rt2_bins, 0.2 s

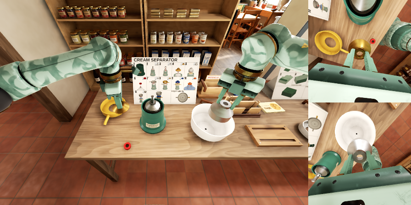R 458 -274 262, 0 1 -100, -64 -77 0, 39. L 494 147 226, -1 1 -100, -98 -20 1, 29. Base. Head 0 46. Camera 153 0 579, 70 0 -72, 0 -100 0

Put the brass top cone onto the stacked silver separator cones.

0 128 128 128 128 128 128 255 141 93 147 130 128 114 210 128 128 128 128 128
